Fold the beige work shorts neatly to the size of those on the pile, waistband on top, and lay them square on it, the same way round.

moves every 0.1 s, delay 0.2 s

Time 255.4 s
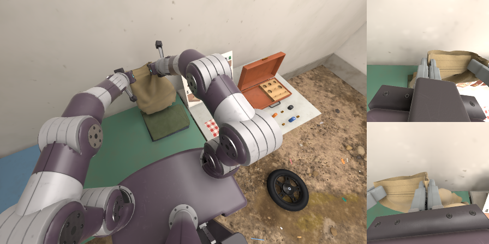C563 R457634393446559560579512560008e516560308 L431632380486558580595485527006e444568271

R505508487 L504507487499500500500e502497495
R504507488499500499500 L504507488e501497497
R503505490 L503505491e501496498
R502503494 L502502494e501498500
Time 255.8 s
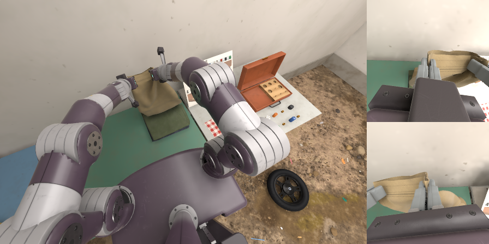C563 R459636388446560559579512560008e518562304 L433635375487559579595485527006e444567269

hold
hold
hold
L500499499
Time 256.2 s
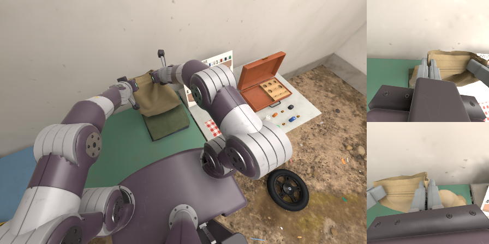C563 R459637388446560559579513560008e518562303 L433636374487559579595485527006e445566268

hold
R500498499
hold
hold
R500499499
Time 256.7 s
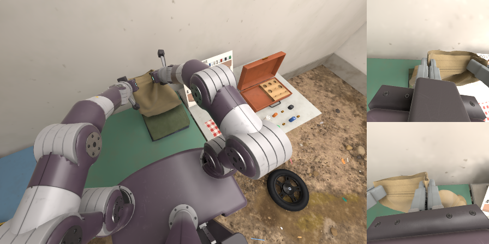C563 R459637388446560559579512560008e518562303 L433636374487559579595485527006e445566268

hold
hold
hold
hold
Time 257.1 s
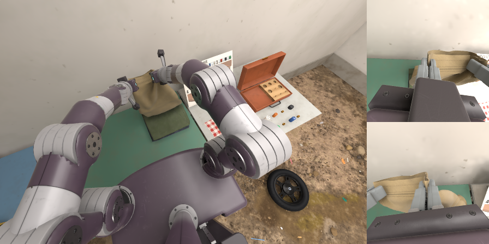C563 R459637388446560559579512560008e518562303 L433636374487559579595485527006e445566268

hold
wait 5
R502499495499500500500e499492502 L501499495499499499500e500501500
R503500492498500499500 L503500491498499499500
R504500489497500498500 L505500488497500499500
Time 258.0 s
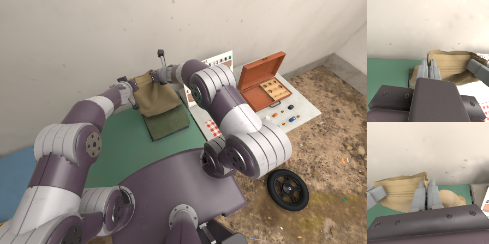C563 R459638387446561559579513560008e518561303 L433636373486560579595485528006e445567268

R505501487497500498500 L505501486497500498500
R506500486497500498500 L505501486497500498500
R506501485496500498500 L506501486496500498500
R506502485495500498500 L506501485495500498500
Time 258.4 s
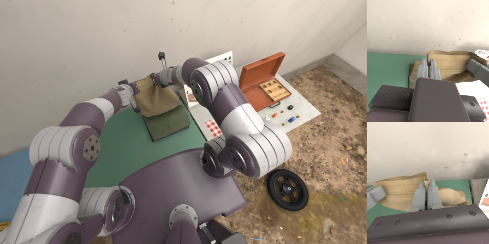C563 R462639382448565556580513559008e518558302 L435638368488564576594484529006e445564265

R507502485495500498500 L506502484495500498500
R507502484496500498500 L507503483496500498500
R507502483496500498500 L507502483496500498500
R507502482495500497500 L507502482495500498500
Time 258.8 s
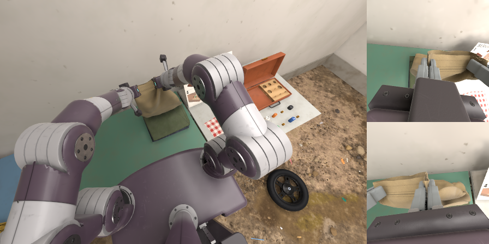C563 R465640375450570551580515558008e519553301 L439639361490570571594482530006e446558264

R507502483495500497500 L507502483495500498500
R507503485496500498500e497484504 L507503485496500498500e501494500
R506502486496501498500 L506503486496500498500
R506502487496500498500 L505502486496500498500
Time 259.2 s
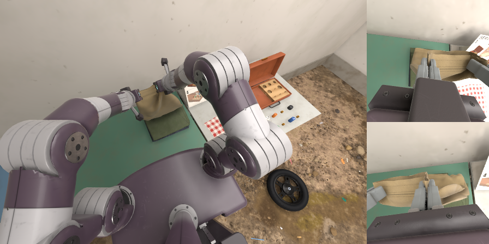C563 R468641369452575546581516557008e519547301 L442640356492574567593482531006e446553263

R506502487497500498500 L505502487496500498500
R505502488497500498500e501499498 L505501488497500499500e501489504
R504501490 L504501490498500499500
R503499494499500499500 L503501494
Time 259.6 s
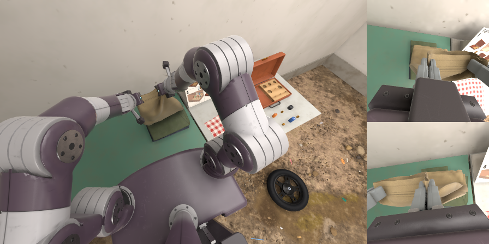C563 R470643364455579542581517556008e519545300 L444642350494578563593481532006e447549263

L501500497
hold
R500500499
hold
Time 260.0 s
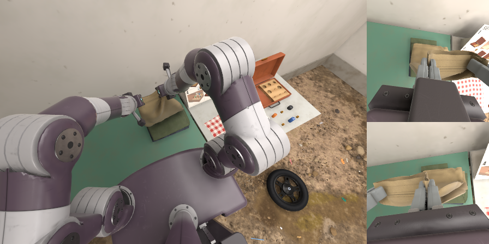C563 R471643363455579542581516556008e519544300 L445642349495578562593480532006e447548263

hold
hold
hold
L499499499
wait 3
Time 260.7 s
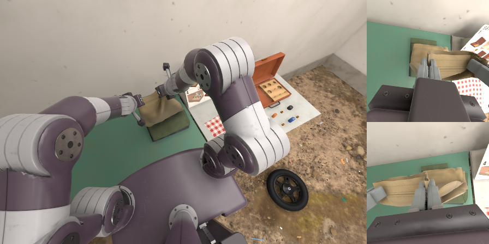C563 R471643363455579542581516556008e519544300 L444642349495578562593480532006e447548263

R504498499 L503499499499500500500
R507498500499500500500 L507498500
R509498501 L509498500
R510498501499501499500 L510498500499501499500
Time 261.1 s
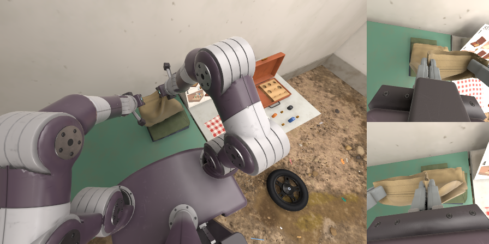C563 R472643363455579541581517556008e520543300 L446642350495579561593480532006e447548265

R510498498 L510498498
R510498496499500499500 L509498496498500499500
R510497496498500499500 L509498495
R510499495498500499500 L509499495499500500500
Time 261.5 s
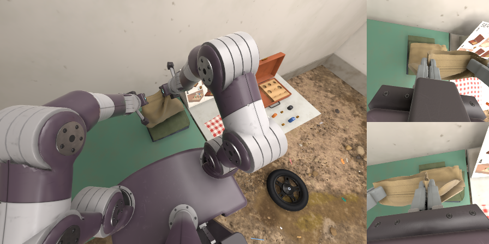C563 R476643363456580540581517555008e521541300 L450641349497580560592480532006e448545266

R509499495499500499500 L508499495498500499500
R507499495499500499500 L507499494
R504499496
hold
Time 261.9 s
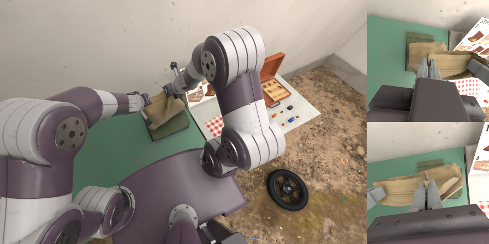C563 R480643361457582538582518555008e522540300 L454641348497581558592480533006e450544266

hold
hold
hold
hold
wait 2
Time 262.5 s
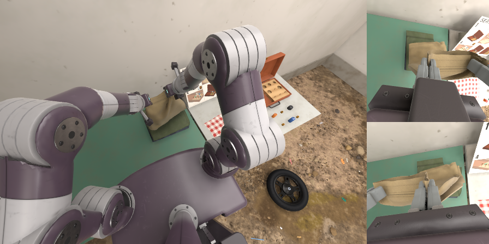C563 R480642361457582538582518555008e522539301 L454641348497581558592479533006e450544266

hold
R498499498 L498499498
R496499497 L496500497
R494499496 L494500496
R493499496 L492499495
R492499496 L492500495
R492499496 L492500496
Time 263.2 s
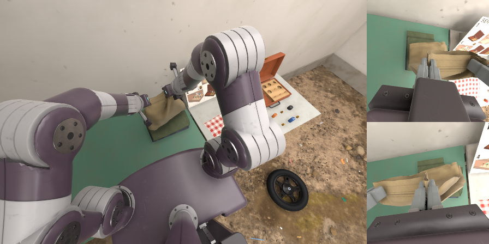C563 R478643360457582538582517555008e521540300 L452642347498581558592479533006e449544265

R493499496 L492499496
R493499496 L492500495
R494499496 L493500496
R495499496 L495499497
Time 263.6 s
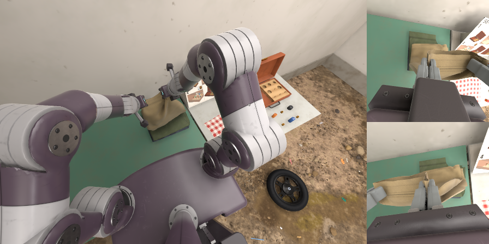C563 R474643359457582538582517555008e520540299 L448642346498581558592479533006e447544264

L497499497
hold
hold
hold
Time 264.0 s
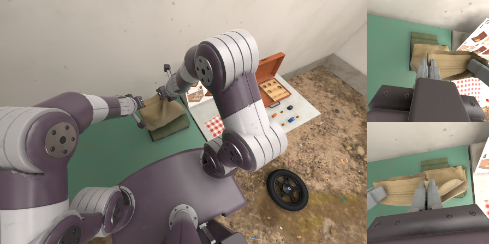C563 R473643358457582538582517555008e519540299 L446642345498581558592479533006e447544263

R500499499
hold
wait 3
R502504498499500500500 L501504498499500500500
R502509497498500499500 L501509497498500499500
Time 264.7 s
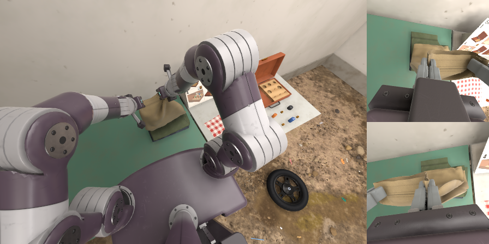C563 R473643359457582538582517555008e519541299 L446642345497581558592479533006e447544264

R502513497497500498500 L501512497497500499500
R502515496497500498500 L501514496497500499500
R502516497497500498500 L502516496497500498500
R502517497496500498500 L502517496496500498500
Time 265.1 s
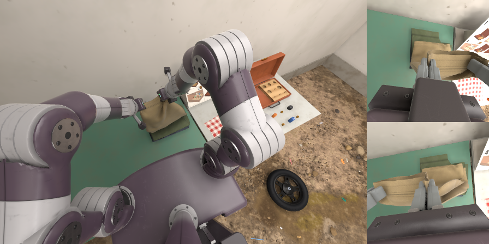C563 R473649358459584534582518555008e518543302 L447648344499584555592479533006e447547267

R502518496496501498500 L501518497496500498500
R501519498496501498500 L501519498496500498500
R501519499497500498500e492511514 L500520498497500499500
R501520499e494512514 L500521499498500499500
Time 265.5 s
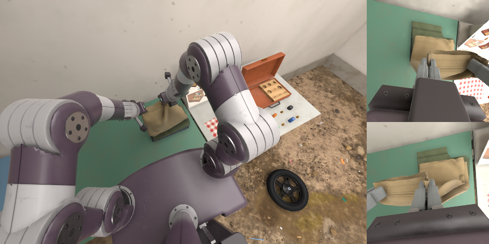C563 R474657357462588529583519553008e514547308 L447656343502587550591478535006e446550273

R500521500499500499500 L500521500
R499521501 L499520501499500500500
R499521503499500500500 L498520502499500500500
R499520503499500500500 L498521503499500499500
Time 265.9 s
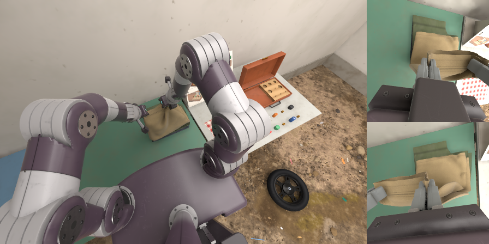C563 R473667358463589527583519553008e511552314 L447666344502588547591478536006e446557276

R498519504 L498520504
R498519505500500499500 L497519504
R498518505 L497518505500500500500
R497516506500500500500 L497517506
